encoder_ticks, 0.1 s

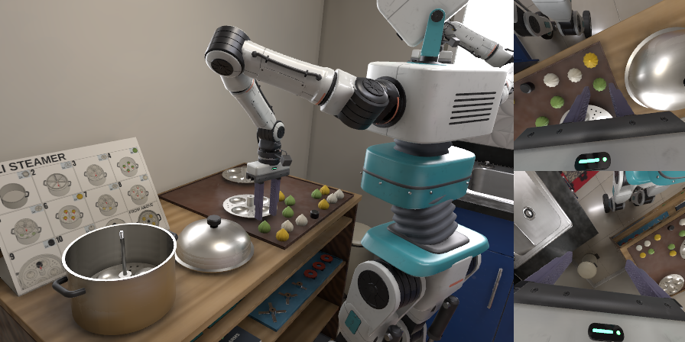R joints 147 76 -109 119 -59 115 -112, 300 -350 396, 0 0 -100, 34 94 0, 128. L joints -54 126 19 130 80 -47 75, 313 296 68, 0 0 -100, -13 99 0, 46. Torso joints 397. Base. Camera -519 868 558, 80 -51 -33, -52 -85 5
3720,2908,813,3397,1379,3357,768,128,1430,3481,2268,3531,2953,1516,2899,46,397,0,0,2048

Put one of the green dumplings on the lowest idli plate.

3719,2907,813,3396,1378,3357,768,128,1411,3486,2271,3522,2940,1526,2906,46,397,0,0,2048
